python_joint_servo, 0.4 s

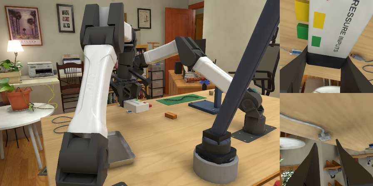R joints 16 56 52 37 64 -35, 623 -84 24, 39 56 -73, -85 52 -5, 33. L joints 41 37 62 70 98 39, 392 8 90, 24 -1 -97, 2 100 -1, 58. Camera -258 380 297, 81 -54 -22, -55 -83 -2
right.servo_j([0.283, 0.974, 0.900, 0.642, 1.123, -0.618])
right.gripper.move(0.033)
left.servo_j([0.714, 0.642, 1.081, 1.229, 1.716, 0.681])
left.gripper.move(0.058)

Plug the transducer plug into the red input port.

right.servo_j([0.270, 0.988, 0.914, 0.620, 1.090, -0.625])
left.gripper.move(0.048)
